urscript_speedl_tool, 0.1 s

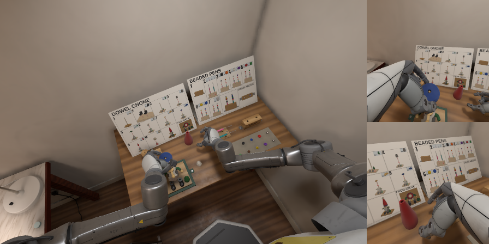R 11 904 464, -61 77 20, 30 0 95, 42, tips 12 11 134, 16 91 135, 7 47 81, -11 44 72. L -144 711 278, 33 84 42, 79 -1 -61, 34, tips 13 -16 134, 17 -82 135, 7 -49 67, -11 -46 60. Camera 983, -8 84 53, 100 9 0

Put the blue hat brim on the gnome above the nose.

speedl(in_tool([0.000, 0.000, 0.000, 0.00, 0.00, 0.00]), a=5) # right
rq_move(150) # right
set_thumb([0.000, 0.000, 0.000]) # right
set_index([0.000, 0.000, 0.000]) # right
set_middle([0.000, 0.000, 0.000]) # right
set_ring([0.000, 0.000, 0.000]) # right
speedl(in_tool([-0.077, -0.002, 0.128, 0.00, 0.00, 0.00]), a=5) # left
rq_move(209) # left
set_thumb([0.000, 0.000, 0.000]) # left
set_index([0.000, 0.000, 0.000]) # left
set_middle([0.000, 0.000, 0.000]) # left
set_ring([0.000, 0.000, 0.000]) # left
